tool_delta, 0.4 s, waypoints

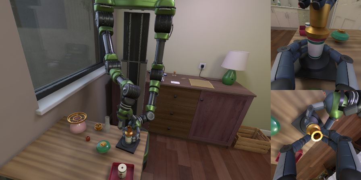R -8 523 626, 22 96 17, 77 -28 57, 27, tips 0 -22 143, 12 23 147, -12 23 147. L -4 612 633, -32 16 -93, -95 1 32, 37, tips 0 27 145, 12 -28 147, -12 -28 146. Base. Camera 1420, 2 41 91, 100 -6 0

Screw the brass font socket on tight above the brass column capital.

R508472440508501487545t500472502i500525500m500526500 L490501438500500500546t500528501i500475500m500475501 B500499500
